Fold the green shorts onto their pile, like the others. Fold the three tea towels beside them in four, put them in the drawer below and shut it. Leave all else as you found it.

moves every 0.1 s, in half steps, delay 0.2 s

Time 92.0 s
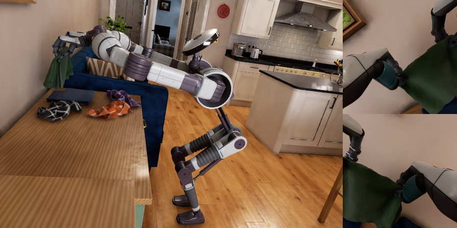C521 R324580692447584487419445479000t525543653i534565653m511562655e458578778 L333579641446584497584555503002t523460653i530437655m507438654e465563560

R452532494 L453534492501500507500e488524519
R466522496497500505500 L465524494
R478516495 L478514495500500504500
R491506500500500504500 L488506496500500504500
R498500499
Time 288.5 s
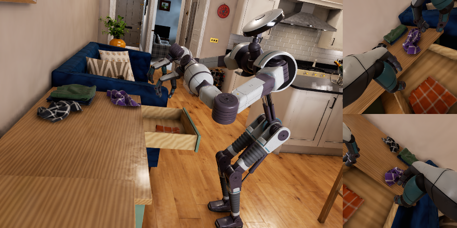C521 R490607688500600500403500475039t521528653i530587654m506588654e563586795 L506613635500600500599500485039t521471653i530412654m506412654e575587527

R453502532500508500500 L465502534500488500500i500495500m500495500
R437504540500510500500 L454502542500484500500
R424506549499512502500 L445504551500480500500e446500567
R416506552499512502500 L439504554500478500500
R411510552499514502500e490496493 L439504554497476501500
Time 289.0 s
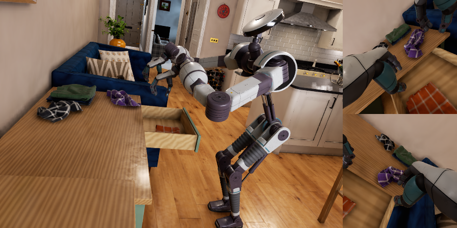C521 R476608697500600500402500482040t521527653i530588654m506589654e562586794 L496613644500600501600500497049t521477653i530407654m506407654e565588539

R411510547499514502500 L440504553499476502500
R415514544501514503500 L441506551499476502500
R417516541501514503500 L443510547499476502500
R419516537501514503500 L445510546499476502500
R418522535499516502500 L447512543499476502500e468494571
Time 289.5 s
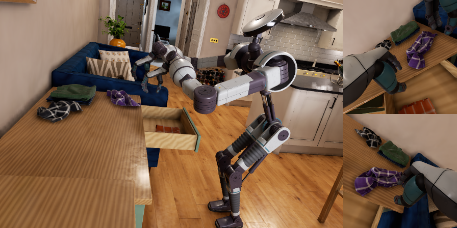C521 R452612710501600500400500496040t521527653i530588654m506589654e558586790 L479615659501600500598499521050t521477653i530407654m506407654e553588560

R419532531501518503500 L448518541499474502500e473494571
R420544529501518503500 L450526537499474502500e477500571
R422554526501518503500 L452534537499474502500e484506572
R425564525501518503500 L454540533499474502500e487508570
R432564519501518503500 L459540529499476502500
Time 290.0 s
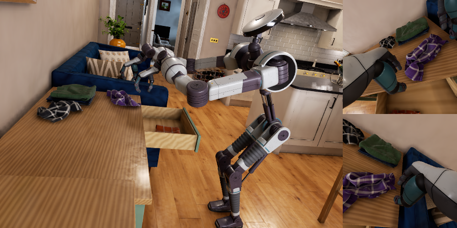C521 R431622718501600499401501511040t521527653i530588654m506589654e551589781 L466621669501600500590499543050t521477653i530407654m506407654e546588579

R441560515501516503500 L466538523499480502500
R457546510501512503500 L476530517501484503500
R470532505501508503500 L483520512501490503500
R487518500 L491510504499494502500
hold
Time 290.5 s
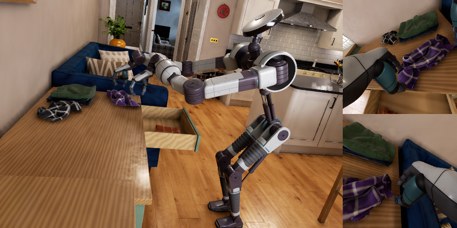C521 R419635721500600499402500522040t521527653i530588654m506589654e546593771 L458629674500600500583500556050t521477653i530407654m506407654e545590593

R500500500
hold
Lt500497500i500501500m500501500
R500502500500502500500e500494504 L500504500500502500500i500500501m500500501
R501504498500506500500 L500508500500504500500t501492499i500503500m500502500
R503508499500510500500 L500512500500506500500t500499500i500502500m500502500
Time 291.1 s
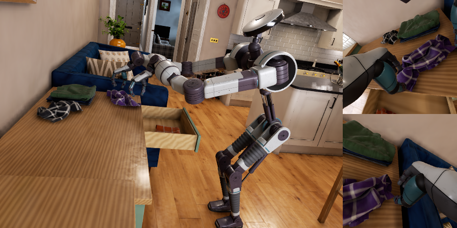C521 R419635721499600500403500523040t521527653i530588654m506589654e546593771 L458629674500600500583500556047t521475653i530407655m506407654e544590594

R504512497500514500500 L500516500502508501500t500496499i500503499
R504514497501518498500 L498522499502510501500t500503501i500501500
R502516496501518498500 L498526499500512500500
R502518496500518500500 L500526500500512500500
R503520499500516500500 L501526498500510500500t500501500e505506487
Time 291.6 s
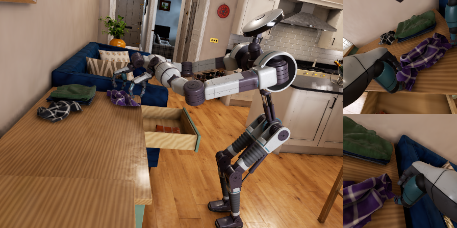C521 R420638721500600500406500534040t521527653i530588654m506589654e545594768 L458633674500600500586500551043t521473653i530410654m506409654e546593591

R500520500 L500526500e504506491
R500520500503504499500 L500524500e504508497
R500524500 L502526501
R500524500500502500500 L500524500
R500522500 L498522499
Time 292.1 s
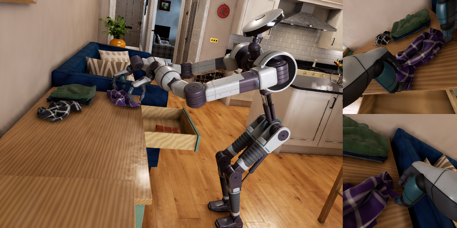C521 R420643721500600501410500543040t521527653i530588654m506589654e545597766 L458640674500600500589500546044t521474653i530410655m506409654e547595590

R500520500 L500520500
R500516500 L500516500
R500510500 L500512500
R500504500
hold
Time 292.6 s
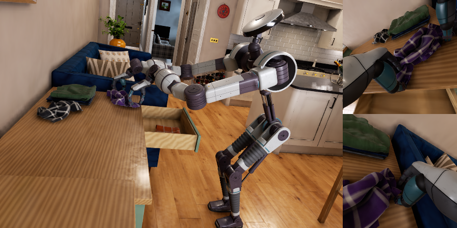C521 R420648721500600500410500543040t521527653i530588654m506589654e545599765 L458645674500600500589500546044t521474653i530410655m506409654e548597590

hold
R500500500
R500504500 L500502500
R500506500 L500506500
R500508500 L500508500
R500506500 L500506500
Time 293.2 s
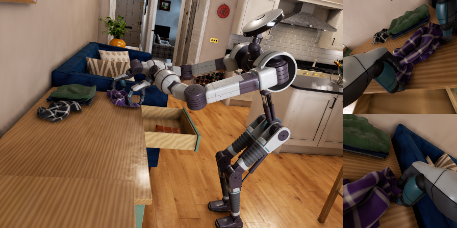C521 R420649721500600500410500543040t521527653i530588654m506589654e545599765 L458646674500600500589500546044t521474653i530410655m506409654e548598590

R500506500 L500506500
R500506500 L500508500
R500510500 L500508500
L500508500
hold
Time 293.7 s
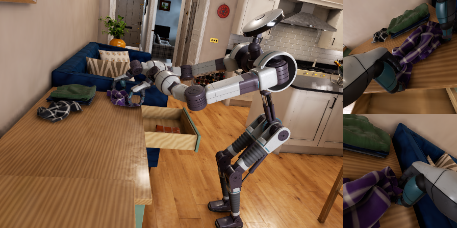C521 R420650721500600500410500543040t521527653i530588654m506589654e545599765 L458647674500600500589500546044t521474653i530410655m506409654e548598591

L500506500500500500500m500501500
hold
Rt501500501
Rt501501500i500499500m500498500 Lt500499500i500501500m500502500
Rt500505500i500496500m500495500 L500506500t500495500i500505500m500505500
R498508499 L502506501
Ri500496500m500495500 L502508501i500505500m500505500
Rt501505500i500496500m500495500 L502508501t500496500i500505500m500505500
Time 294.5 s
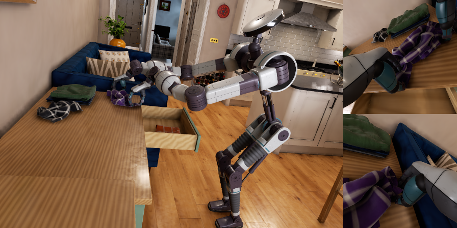C521 R420650720500600500410500543036t521529653i530585654m506585654e545599765 L459647674499600500589501546037t522471653i530413655m506414654e548599590

Rt501505500i500496500m500495500 L504506502t500496500i500505500m500505500
R498508499t501506500i500496500m500495500 L503508504t500496500i500505500m500505500
Rt501506500i500496500m500495500 L501508503t500495500i500505500m500505500
Rt501507500i500495500m500495500 L502508501t500495500i500505500m500505500
R496508500t501507500i500495500m500495500 L504508502t500495500i500505500m500505500
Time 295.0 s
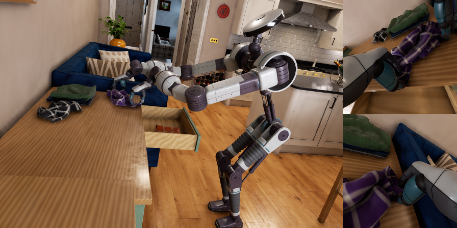C521 R420650720500600500410500543027t521532654i530580654m506578655e545599765 L459647674499600500589501546027t521467653i529419655m506420654e549599591

Rt501508499i500495500m500495500 L504508502t500495500i500506500m500505500
Rt501508499i500495500m500495500 L503508504t500495500i500506500m500505500
R498510499t501508499i500495500m500495500 Lt500495500i500506500m500505500
R498508499i500495500m500495500 L504508502t500494500i500506500m500505500
Rt500506500i500495500m500495500 L504508502t500494500i500506500m500505500
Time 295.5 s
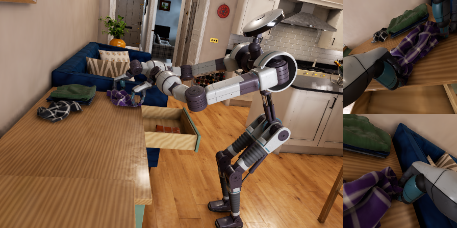C521 R420650720500600500410500543012t521539654i530572655m506570655e545599764 L461647675499600500589501546013t521461654i529427655m506428655e549600591

Rt500506500i500495500m500495500 L504508502t500494500i500507500m500505500
Rt500506500i500494500m500495500 Lt500494500i500507500m500505500
R497510501t500508500i500494500m500495500 Lt500493500i500507499m500506500
Rt500508499i500495499 L500508500t500496499m500503499
R497510501t501509499 Lt501482494i500514495m500507497
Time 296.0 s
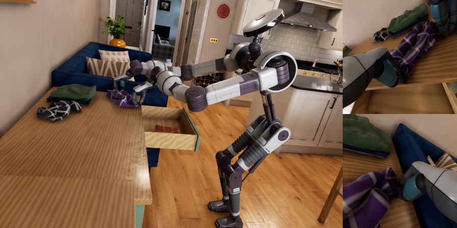C521 R420650720500600500410500543000t521544654i530565655m506563655e545599764 L461647675499600500589501546001t522455654i530434656m506434655e549600590

R497510501t501512497i500493498m500497498 Lt503468487i499523490m501512494
Rt503527491i499484494m501492496 Lt505458481i498530486m501515492
Rt505540483i498476489m501488493
R499508502t506544480i498473487m501487493
hold
